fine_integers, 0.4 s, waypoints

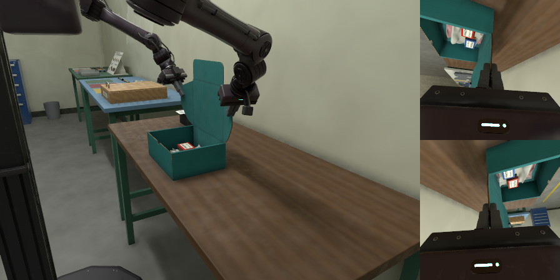R 531 -200 229, 18 68 -71, -97 26 0, 3. L 537 184 229, 16 -69 -71, 97 23 0, 3. Base. Camera 32 -950 446, 46 82 -33, 87 -49 0
53066,-20028,22915,-14947,19419,6153,278,53672,18430,22941,15278,19211,-6255,277,0,0,0

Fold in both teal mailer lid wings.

51740,-19457,22950,-12926,20552,5334,477,52386,17970,22961,13159,20344,-5414,470,13,-16,-1
